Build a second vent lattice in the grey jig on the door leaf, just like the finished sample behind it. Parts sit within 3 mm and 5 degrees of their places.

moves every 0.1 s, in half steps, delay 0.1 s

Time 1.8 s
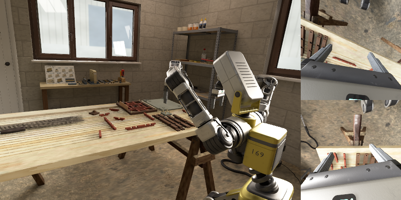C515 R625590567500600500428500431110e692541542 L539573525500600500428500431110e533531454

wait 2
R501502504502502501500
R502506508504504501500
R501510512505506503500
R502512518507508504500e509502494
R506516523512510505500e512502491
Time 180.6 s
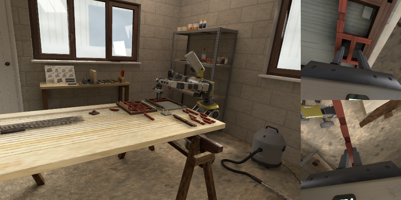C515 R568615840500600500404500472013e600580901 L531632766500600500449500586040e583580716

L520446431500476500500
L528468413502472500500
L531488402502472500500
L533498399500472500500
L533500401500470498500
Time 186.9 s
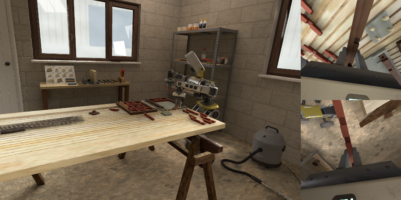C515 R568615840500600500404500472013e600580901 L572622671500600499410500544027e641578652

L486506602502550500500
L488512600500550500500
L489516596500548500500
L492518574502536500500e457500519
L493514547502524501500e474500513
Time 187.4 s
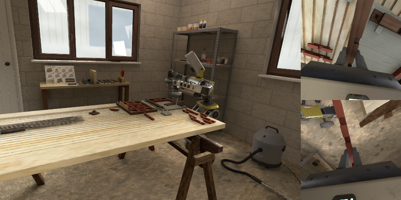C515 R568615840500600500404500472013e600580901 L568625698500600499440501580027e626578656

L497508521e487500507
L499502506500504500500
L500498502500500500500
hold
L500500500
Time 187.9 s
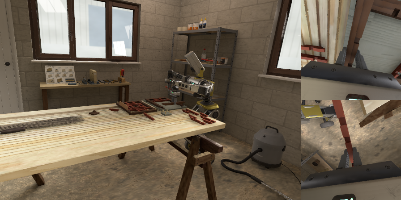C515 R568615840500600500404500472013e600580901 L568627705500600500449500586027e623578658

hold
hold
L498510499
L498520500
L498516500
hold
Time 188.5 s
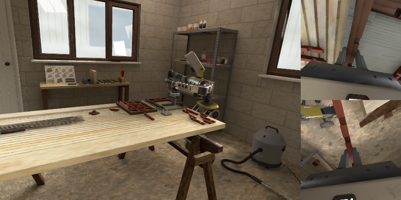C515 R568615840500600500404500472013e600580901 L567630705500600500449500586027e622579658

hold
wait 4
L500512500
L500524500
L500526500
L500518500
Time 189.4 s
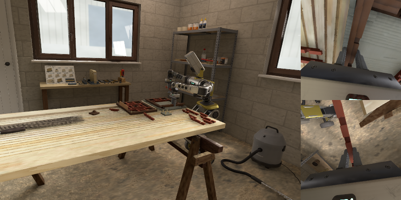C515 R568615840500600500404500472013e600580901 L567632705500600500449500586027e622580658

L502516500
L500516500
L500512500
hold
hold
